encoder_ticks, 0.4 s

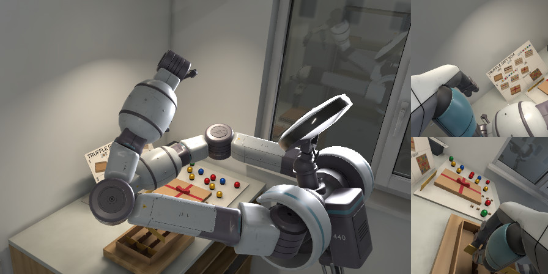R joints 116 -9 -107 68 -86 115 -7, 675 172 968, 0 -7 -100, -13 -99 7, 0, tips 21 49 153, 34 67 154, 9 68 154. L joints 123 45 -49 111 78 -115 56, 620 193 1435, 0 0 -100, -100 0 0, 119, tips 21 14 152, 30 -130 154, 6 -130 154. Torso joints 477. Base. Camera -295 1077 1971, 55 -72 -42, -77 -63 7
3370,1943,825,2820,1073,3359,1964,0,21,49,153,34,67,154,9,68,154,3442,2557,1487,3310,2932,738,2689,119,21,14,152,30,-130,154,6,-130,154,477,0,0,2048

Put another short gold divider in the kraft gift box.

3362,1935,823,2794,1074,3362,1945,0,22,59,150,33,62,153,9,62,152,3441,2558,1487,3310,2932,738,2688,119,21,14,152,30,-130,154,6,-130,154,477,0,0,2048
